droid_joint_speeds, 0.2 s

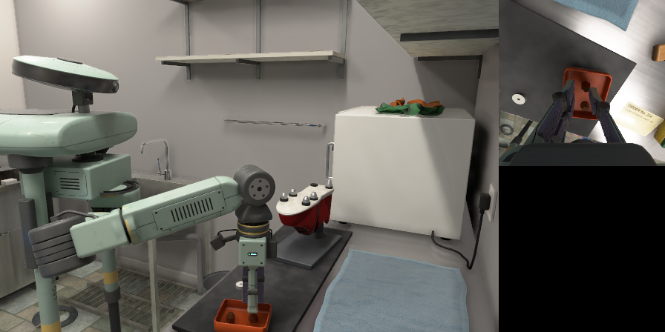R joints 79 103 -72 104 -73 104 -160, 646 -197 974, 0 0 -100, 16 -99 0, 24. Torso joints 616. Base. Camera 779 -895 1406, -19 96 -21, 98 20 0

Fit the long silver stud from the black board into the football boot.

[-0.10, 0.15, 0.14, 0.26, 0.26, -0.02, 0.73, 0.77, 0.000, 0.000, 0.000, 0.00]
